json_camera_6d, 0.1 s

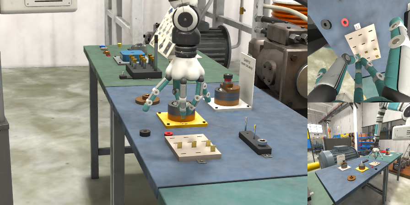R 83 17 1424, -2 96 29, 47 26 -84, 3, tips 0 -8 146, 102 -33 138, 7 8 147, -7 8 147, -101 -33 138. Base. Camera 542, 2 -96 -29
{"arm": {"position": [0.083, 0.017, 1.424], "rotation": [0.881, -0.122, 0.457, 0.473, 0.259, -0.842], "gripper": 0.003, "thumb": [0.000, -0.008, 0.146], "index": [0.102, -0.033, 0.138], "middle": [0.007, 0.008, 0.147], "ring": [-0.007, 0.008, 0.147], "little": [-0.101, -0.033, 0.138]}, "base": [0.000, 0.000, 0.000]}

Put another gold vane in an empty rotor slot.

{"arm": {"position": [0.083, -0.011, 1.469], "rotation": [0.786, -0.164, 0.596, 0.618, 0.234, -0.750], "gripper": 0.000, "thumb": [0.000, -0.005, 0.145], "index": [0.102, -0.033, 0.138], "middle": [0.003, 0.004, 0.145], "ring": [-0.003, 0.005, 0.145], "little": [-0.101, -0.033, 0.138]}, "base": [0.000, 0.000, 0.000]}
